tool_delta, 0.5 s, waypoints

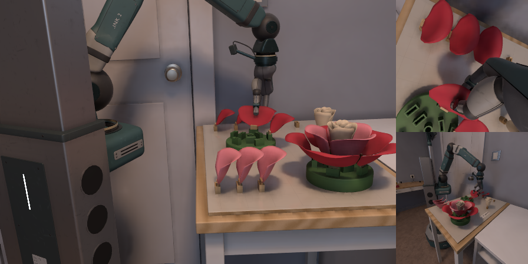R 157 239 1008, -24 80 -55, 32 60 73, 0, tips 15 36 123, 20 48 124, 4 49 123. Base. Camera 329, -1 27 96, 100 5 0

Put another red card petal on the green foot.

R503509509500500500500t501507498i500496498m500499499 B500500500
